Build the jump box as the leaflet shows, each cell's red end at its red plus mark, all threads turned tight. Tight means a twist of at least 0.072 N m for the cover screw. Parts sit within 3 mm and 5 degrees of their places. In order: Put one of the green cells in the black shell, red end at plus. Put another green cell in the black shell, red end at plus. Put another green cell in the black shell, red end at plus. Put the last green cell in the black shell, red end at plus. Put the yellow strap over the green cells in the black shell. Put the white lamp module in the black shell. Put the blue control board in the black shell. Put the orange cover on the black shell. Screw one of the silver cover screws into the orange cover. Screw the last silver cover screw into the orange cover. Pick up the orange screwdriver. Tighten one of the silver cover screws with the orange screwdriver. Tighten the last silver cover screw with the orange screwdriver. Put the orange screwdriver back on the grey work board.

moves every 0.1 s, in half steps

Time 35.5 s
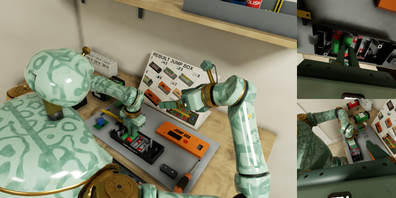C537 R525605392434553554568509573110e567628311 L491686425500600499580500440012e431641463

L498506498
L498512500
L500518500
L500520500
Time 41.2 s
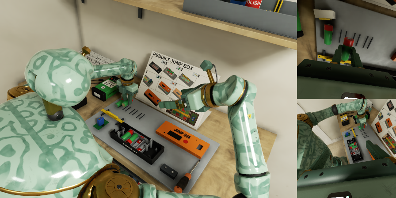C537 R525605392434553554568509573110e567628311 L480681478500600501581500442025e409640469

L530478394
L533492380
L533498378
L533500378e558502485
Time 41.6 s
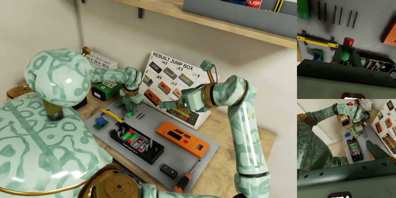C537 R525605392434553554568509573110e567628311 L488680452500600501581501442025e418637468

L533500376
L533502378
L531506386
L525512409
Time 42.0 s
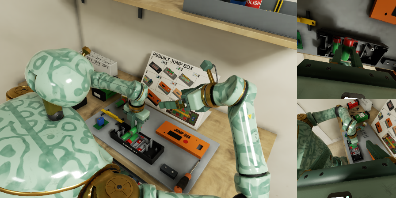C537 R525605392434553554568509573110e567628312 L495681426499600500581501441025e433637463

L517516436500500498500
L509516465
L502514488
L500508498
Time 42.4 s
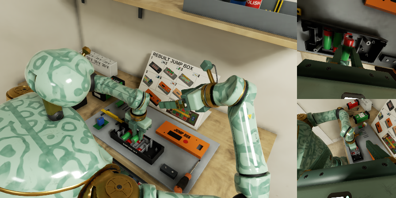C537 R525605392434553554568509573110e567628312 L497685420500600501581500442025e439639460

L500502500
hold
hold
L498498500
L496500499498502500500
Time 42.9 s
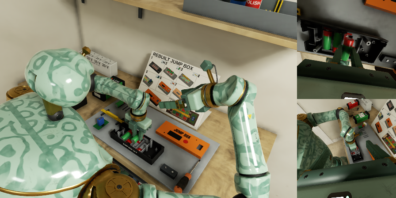C537 R525605392434553554568509573110e567628311 L497685420500600500581500441025e439639460

L496506499
L498512500498500500500
L500520500
L500524500e495528493
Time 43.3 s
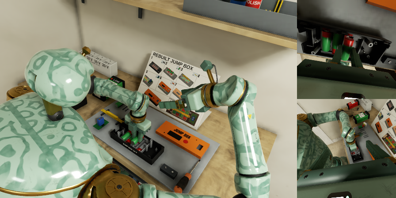C537 R525605392434553554568509573110e567628311 L497689420500600499581499441025e437642459

L498520498
L498516498
hold
hold
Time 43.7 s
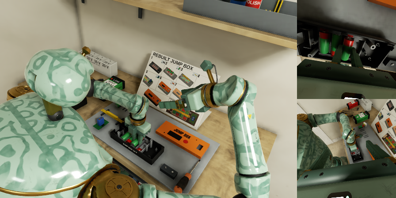C537 R525605392434553554568509573110e567628311 L497691420500600499581499441025e437646458

L500500500
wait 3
L500500500500500500510
L500500500500500500506
hold
L496498501
